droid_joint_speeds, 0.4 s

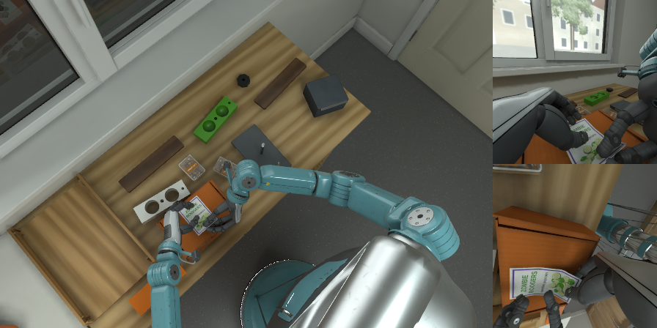R joints 39 11 -46 82 -111 78 -9, 447 60 106, 27 90 -34, -63 -10 -77, 0, tips 16 42 124, 23 52 125, 4 52 125. L joints 30 34 -45 91 70 -26 17, 508 71 112, 0 -71 -70, -95 21 -21, 24, tips 15 -27 125, 21 -66 126, 4 -66 126. Torso joints 359. Base. Camera 257 155 1319, 20 -25 -95, -69 -72 4

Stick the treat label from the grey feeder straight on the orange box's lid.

[0.00, 0.00, 0.00, 0.00, 0.00, 0.00, 0.00, 1.00, 0.000, 0.000, 0.000, 0.000, 0.000, 0.000, 0.000, 0.000, 0.000, -0.01, -0.05, -0.04, -0.11, 0.08, 0.07, -0.13, 0.75, 0.000, 0.000, 0.000, 0.000, 0.000, 0.000, 0.000, 0.000, 0.000, 0.000, 0.000, 0.000, 0.000]
